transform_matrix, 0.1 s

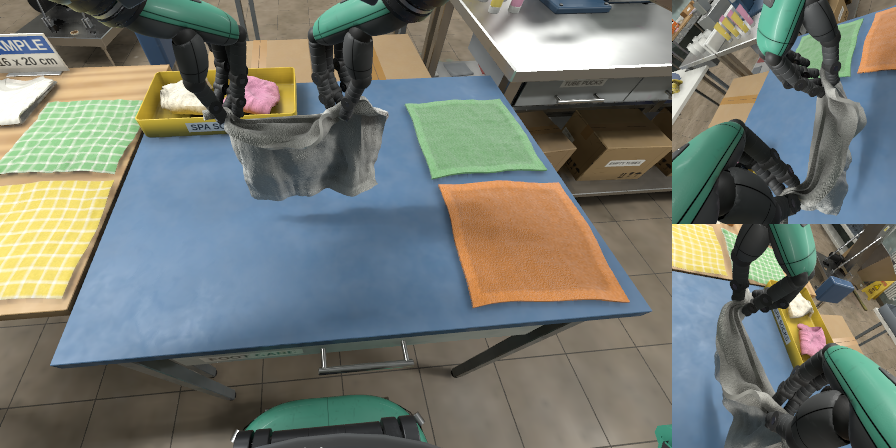R 478 -42 1036, -1 0 -100, 70 72 -1, 4, tips 18 38 124, 20 59 126, 3 54 126, -13 48 122, -28 50 109. L 479 94 1038, 0 0 -100, -71 70 0, 4, tips 13 -33 125, 21 -51 126, 2 -53 126, -12 -48 122, -28 -85 110. Base. Head -5 47. Camera 140 -6 1265, 57 -5 -82, -8 -100 1
right matrix: -0.715 0.699 -0.009 0.478 0.699 0.715 0.000 -0.042 0.006 -0.006 -1.000 1.036; gripper: 0.004; thumb: 0.018 0.038 0.124; index: 0.020 0.059 0.126; middle: 0.003 0.054 0.126; ring: -0.013 0.048 0.122; little: -0.028 0.050 0.109
left matrix: -0.702 -0.712 0.001 0.479 -0.712 0.702 -0.003 0.094 0.002 -0.003 -1.000 1.038; gripper: 0.004; thumb: 0.013 -0.033 0.125; index: 0.021 -0.051 0.126; middle: 0.002 -0.053 0.126; ring: -0.012 -0.048 0.122; little: -0.028 -0.085 0.110
base: 0.000 0.000 0.000
head: -0.080 0.820

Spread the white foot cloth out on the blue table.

right matrix: -0.715 0.699 -0.010 0.478 0.699 0.715 -0.001 -0.043 0.006 -0.008 -1.000 1.036; gripper: 0.000; thumb: 0.020 0.076 0.103; index: 0.019 0.035 0.115; middle: 0.005 0.042 0.120; little: -0.028 0.051 0.109
left matrix: -0.702 -0.712 0.000 0.479 -0.712 0.702 -0.002 0.094 0.002 -0.001 -1.000 1.038; gripper: 0.000; thumb: 0.020 -0.075 0.104; index: 0.019 -0.027 0.114; middle: 0.005 -0.039 0.120; ring: -0.012 -0.047 0.122
